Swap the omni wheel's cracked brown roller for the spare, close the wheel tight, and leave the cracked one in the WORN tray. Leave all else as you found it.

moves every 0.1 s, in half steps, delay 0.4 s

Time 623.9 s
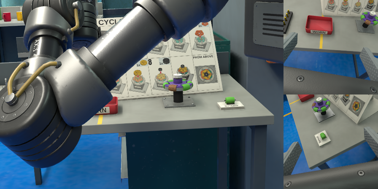C515 R602542572415547525527499596110e713532535 L469543508503544590600506493110e460544394

hold
B503500506
B510500521
B518501539
R493502505 L494504502 B523501549
B521501545
B514500529
L505496497
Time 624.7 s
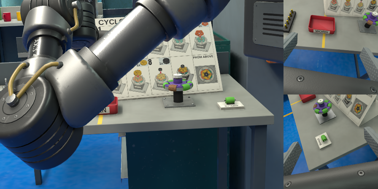C515 R593542575414547520522499597110e706532544 L464542503498544590600507499110e461544389

R510496493 L509492496
hold
hold
hold
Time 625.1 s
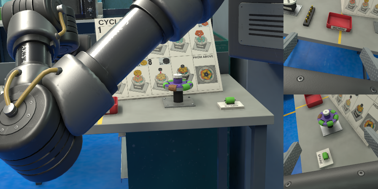C515 R576542580413548512513499599110e692533559 L454543497490544589600506508110e463544382

hold
L502500499
hold
hold
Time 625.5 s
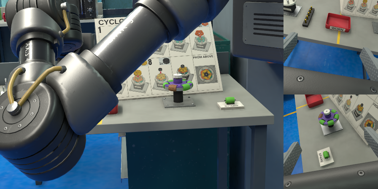C515 R577542580413547512513499599110e693533559 L455543497490544589599506508110e463544383

hold
R500500500
R497500500 L501500502
R486500500498504497500 L504500517497498500500
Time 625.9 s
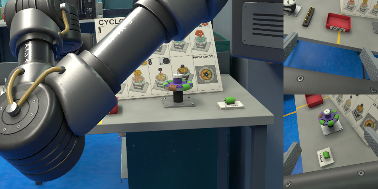C515 R577542579413547512513499599110e693533559 L456542497490544589599507508110e463544383

R466502504496508491500 L506502537494496499500
R441504507492514486500 L510504566490494497500
R422508511492518481500 L512508587489492495500
R406508510489522478500 L518508605488490494500e438470641
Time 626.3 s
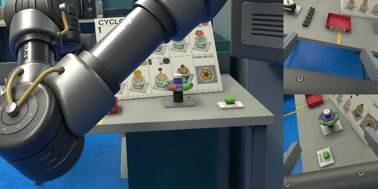C515 R577542579413548513514499599110e692533559 L456543498490544589599506508110e462544384

R399508510490524475500e322458598 L522508612485488493500e437454654
R396508509489526474500e320422592 L523508616483486493500e443434662
R398510511490528472500e333388579 L524510618483486493500e457432665
R404514509489528471500e343372559 L524512618484488494500e475426659
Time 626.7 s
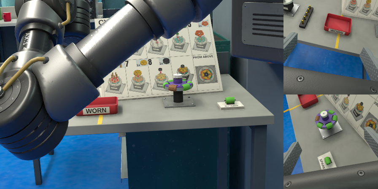C515 R563544581421558519525503597110e671533574 L458544513487550586599504513110e452542404

R408518508489528471500e348370538 L526516616481488494500e487422656
R414520507488526472500e357382515 L525518615481486494500e503418650
R419520506489526474500e361400497 L525520615480486492500e516416645
R433518506491524477500e382422485 L524522610481486491500e526416631
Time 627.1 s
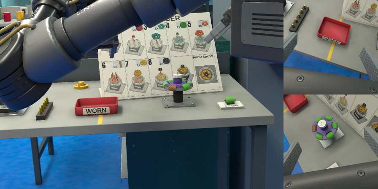C515 R543546583436572527542504591110e638515589 L462546535482559578598502521110e444529434

R443516503492520481500e402442479 L522522604483486493500e536420621
R467510501494512487500e441464485 L519518587485488493500e545442603
L518516571487490495500e542468581
R500500500 L514512541
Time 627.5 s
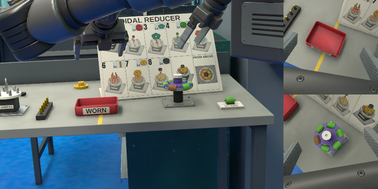C515 R528550584454584530557501582110e612496590 L467550557478570568595500530110e446514462

hold
L503502500
hold
hold
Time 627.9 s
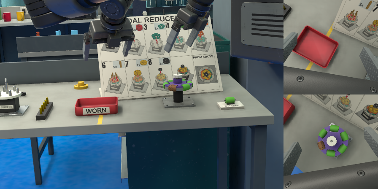C515 R523551585461587530561500579110e605491588 L469553571476576560593500537110e453506478

hold
hold
R503500500 L501500502
L501500502
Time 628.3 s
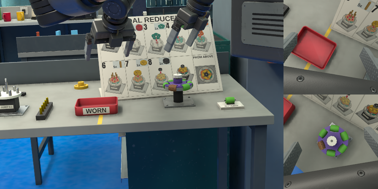C515 R523551584461587530561500579110e605491588 L470553571476576561593500537110e454506478

hold
hold
hold
R500514500493510493460e482482495
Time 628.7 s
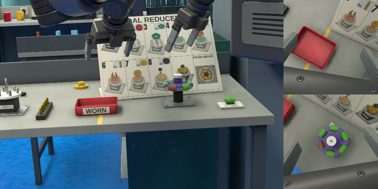C515 R524551584461587530561500579110e605491588 L470553572476576561593500537110e454506478

R499526498482520485460e465466488
R498534497476528480460e453458482
R497534495475528478460e451456479
R499536496476528480460e452464477
R499534496476528480464e450470474
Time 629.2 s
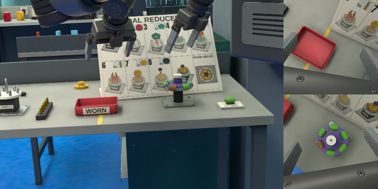C515 R524554584466590528566501575103e602489587 L470553572476576561593500537110e454506478

R499532496475528481500e448472471
R498532494475528481500e445476468
R498532497476528480500e444490466
R498530497477532482500e443500464
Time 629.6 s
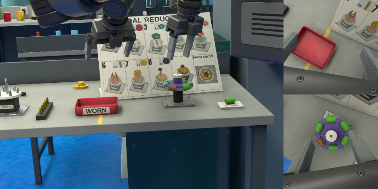C515 R523560584483597518579503561046e593482583 L470553572476576561593500537110e454506478

R498518497483558490500e459496473
R500508497492586496500e480490485
R502500499499606498500e498490497
R502498499500610500500e500500500 L502498499
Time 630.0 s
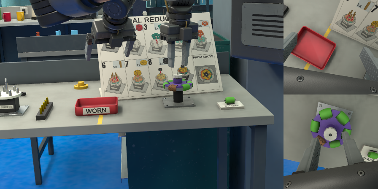C515 R523566583498600503589501545038e582479577 L470553572476576561593500537110e454506478

R500498500501612502500e500498500
R500500500500614500500e500500500
R500500500500612500500e500500500
R502500499500612500500e501506502
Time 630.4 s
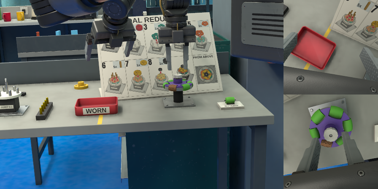C515 R523567583500600500599500485038e580478575 L470553572476576561593500537110e454506478

R501500502500612500500e500500500
R503500500500612500500e500500500
R500500500500612500500e499496498
R499500498500612500500e499496498
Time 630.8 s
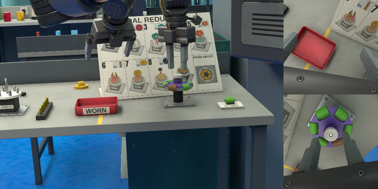C515 R522567583500600500563500422038e580478575 L470553572476576561593500537110e454506478

R500498500500612500500e500500500
R500498500501612502500e500498500
R502500499501612502500
R502500499500604500500
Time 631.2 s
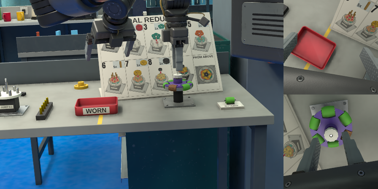C515 R523568583500600500494500400038e580478575 L470553572476576561593500537110e454506478

R502500499500570500500
R500500500500532500500
hold
hold
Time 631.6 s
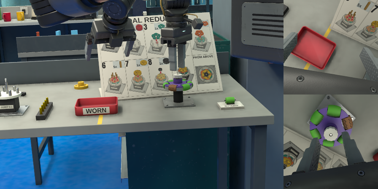C515 R523567583500600500429500429038e581479576 L470553572476576561593500537110e454506478

hold
R500500500500500500500
R500508500
R500522500
R500532500
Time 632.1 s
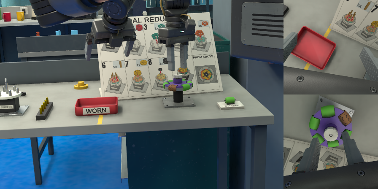C515 R523567583500600500420500440038e581480576 L470553572476576561593500537110e454506478

R500534500
R500528500
hold
hold
hold
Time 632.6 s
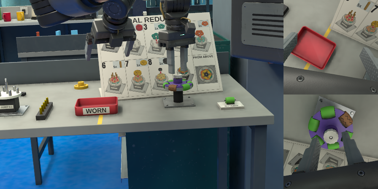C515 R523572583500600500420500440038e580484576 L470553572476576561593500537110e454506478

hold
hold
hold
R499498498
hold
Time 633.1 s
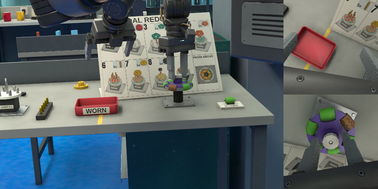C515 R523574583500600500420500440038e580485576 L470553572476576561593500537110e454506478

hold
R500500500
hold
R500500500500500500478
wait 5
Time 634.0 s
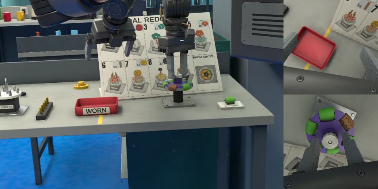C515 R522574583500600500420500440038e580485575 L470553572476576561593500537110e454506478

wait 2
R500500500500456500500e499482498
R500500500500410500500
R500500500500380500500
R500500500500378500500
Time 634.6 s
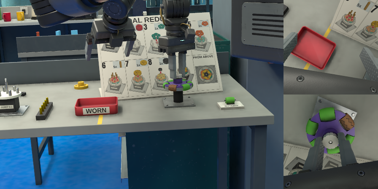C515 R523574583500600500420500440025e580485575 L470553572476576561593500537110e454506478

R500500500500378500500e490470490
R500500500500378500500
R500500500500378500500
R500500500502380499500e491486491
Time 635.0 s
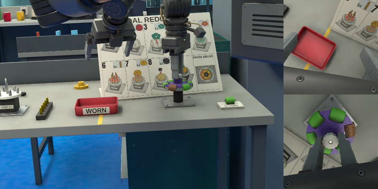C515 R522574583500600500473500404025e579480574 L470553572476576561593500537110e454506478

R500500500502378499500e498494497
R500500500500378500500e500500500
R500500500500378500500e500500500
R498500501500376500500e500500500
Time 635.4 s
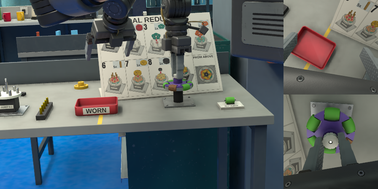C515 R522574582500600500551500414025e577475573 L470553572476576561593500537110e454506478

R498500501500376500500e500502500
R498500501500376500500e497506500
R498500501502378499500e500502500
R498500501502378499500e496502498
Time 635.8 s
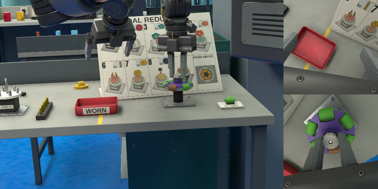C515 R523574582500600500597500476025e577475573 L470553572476576561593500537110e454506478

R498500501502378499500
R498500501502378499500e498494497
R498500501502376499500e499498498
R498500501502378499500e500502500
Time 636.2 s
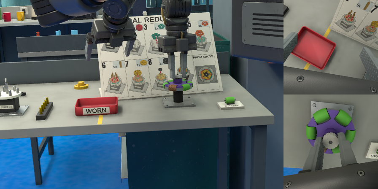C515 R523574582500600500585500553025e578476573 L470553572476576561593500537110e454506478

R498500501502378499500e500502500
R498500501502378499500e496504498
R498500501502376499500e499500498
R497500500500378500500e499498498
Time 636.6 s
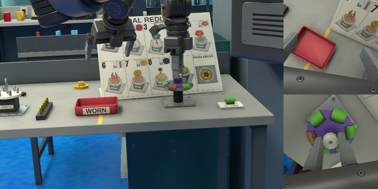C515 R523574582500600500521500598025e578475573 L470553572476576561593500537110e454506478

R497500500500378500500e498494497
R497500500500378500500e499496498
R497500500500378500500
R497500500500384500500
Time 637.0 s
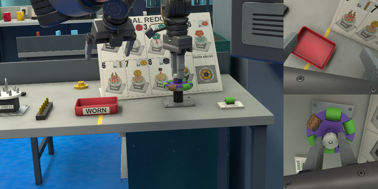C515 R523574583500600500444500583025e577475572 L470553572476576561593500537110e454506478

R499500498500422500500
hold
R499500498500492500500
hold
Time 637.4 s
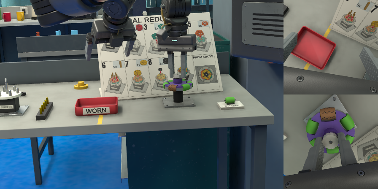C515 R523574583500600500402500519025e576473571 L470553572476576561593500537110e454506478

hold
R499500498500500500510
R500500500500508500508
R499500498500546500500
R500500500500588500500
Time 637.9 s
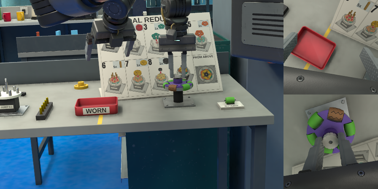C515 R523574583500600500400500502025e576472571 L470553572476576561593500537110e454506478

R500500500500614500500
R502500503500624500500
R501500502500624500500
R502500499500624500500
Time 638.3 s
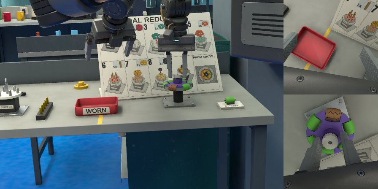C515 R522574582500600500404500528033e576474572 L470553572476576561593500537110e454506478

R502500499500624500500
R500500500502622499500
R500500500502622499500e503518505
R500500500500624500500
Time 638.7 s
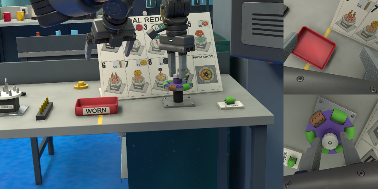C515 R522574583500600500454500589033e578479574 L470553572476576561593500537110e454506478

R500500500501624502500e505502504
R500500500500624500500e501494502
R500498500502624499500
R500500497500622500500e500502500
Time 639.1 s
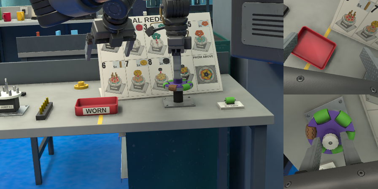C515 R522574583500600500532500595033e579484575 L470553572476576561593500537110e454506478

R500502497500624500500e500502500
R501500502500622500500e500494500
R500498500500624500500e500494500
R500500500500624500500e501498502
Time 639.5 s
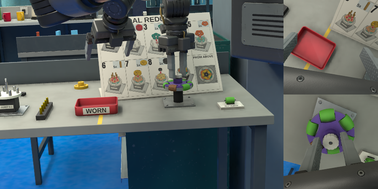C515 R523574582500600500591500542033e579484575 L470553572476576561593500537110e454506478

R500500500500624500500e500502500
R500500500500624500500e501502502
R502500499500622500500e501502502
R500500500500622500500e500500500
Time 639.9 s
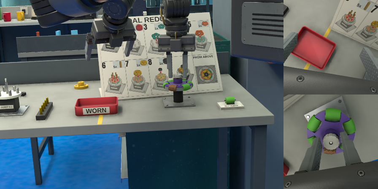C515 R522574583500600500593500464033e579483575 L470553572476576560593500537110e454506478

R500498500500624500500e500498500
R502502499500622500500e500500500
R500496500500624500500e501496502
R500500500500624500500e498502497
